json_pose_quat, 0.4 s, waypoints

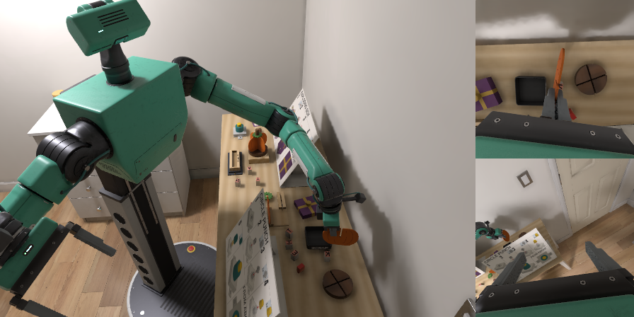R 423 -475 549, 71 24 -67, 18 -97 -15, 110. L 695 136 136, 16 6 -99, 31 -95 -1, 2. Base. Camera 817 -586 1034, -42 65 -63, 87 49 -8
{"right": {"position": [0.423, -0.475, 0.549], "rotation": [0.108, -0.911, -0.054, -0.394], "gripper": 0.110}, "left": {"position": [0.695, 0.136, 0.136], "rotation": [0.017, -0.984, -0.156, -0.082], "gripper": 0.002}, "base": [0.000, 0.000, 0.000]}

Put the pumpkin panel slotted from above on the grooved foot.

{"right": {"position": [0.424, -0.475, 0.549], "rotation": [0.108, -0.911, -0.054, -0.395]}, "left": {"position": [0.733, 0.049, 0.127], "rotation": [0.033, -0.939, -0.333, -0.084], "gripper": 0.000}, "base": [0.000, 0.000, -0.001]}
